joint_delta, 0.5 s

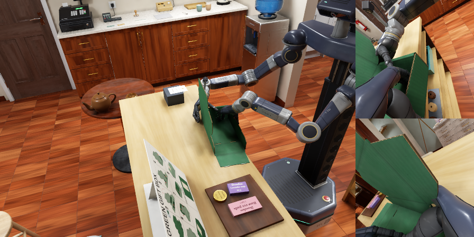R joints 48 49 -51 52 109 -68 1, 610 -212 64, -10 96 -27, 99 7 -11, 96, tips 19 -12 123, 21 106 124, 4 107 125, -12 107 122, -28 105 102. L joints -2 58 -57 68 57 -66 -17, 508 -147 21, 0 -2 -100, -33 95 -2, 96, tips 16 10 123, 21 -97 126, 4 -106 125, -13 -107 122, -28 -104 102. Torso joints 556. Base. Camera 1141 833 914, -26 -76 -60, -93 37 -7

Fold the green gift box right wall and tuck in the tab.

R499498501498500502494500t491499499i500500500m500500500r500500500l500500501 L503483497495490515497499t500501500i500496500m500500500 B500500500
